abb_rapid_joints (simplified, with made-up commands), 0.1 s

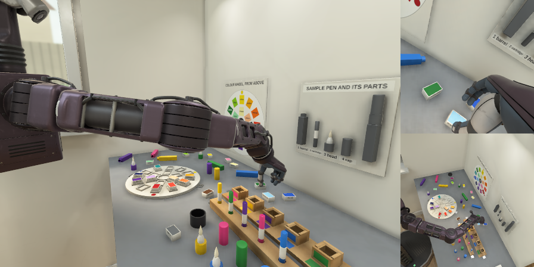R joints 77 65 -90 70 70 -42 48, 583 -448 60, 9 16 -98, 87 -49 -1, 36, tips 13 15 105, 20 64 105, 5 64 106, -8 34 55, -18 32 50. Torso joints 620. Base. Camera -32 -690 349, 74 65 -19, 66 -75 -1
MoveAbsJ [76.6,65.3,-89.9,70.1,69.9,-42.1,48.1], v10, fine, tool0;
g_MoveTo 36.3;
Set_thumb [12.8,14.8,104.7];
Set_index [19.8,63.5,105.2];
Set_middle [5.4,64.1,105.6];
Set_ring [-8.3,33.5,55.4];
Set_little [-17.9,32.5,49.8];
Set_torso [619.9];
Set_base [0.0,0.0,0.0];

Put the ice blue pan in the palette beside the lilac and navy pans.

MoveAbsJ [76.0,64.7,-89.9,68.4,70.0,-41.4,48.4], v80, fine, tool0;
g_MoveTo 36.7;
Set_thumb [12.8,14.9,104.7];
Set_index [19.8,63.6,105.1];
Set_ring [-8.4,33.7,54.9];
Set_little [-17.4,32.4,49.0];
Set_base [0.0,0.1,0.0];
